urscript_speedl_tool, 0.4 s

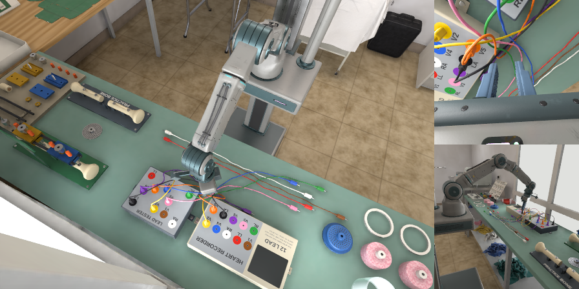R 18 818 317, 19 98 5, -20 -1 98, 25. Base. Camera 958, 4 86 51, 100 -5 0

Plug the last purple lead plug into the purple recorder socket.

speedl(in_tool([-0.104, -0.053, 0.094, 0.30, -0.44, 0.95]), a=5)
rq_move(197)
set_base([0.000, 0.000, 0.000])
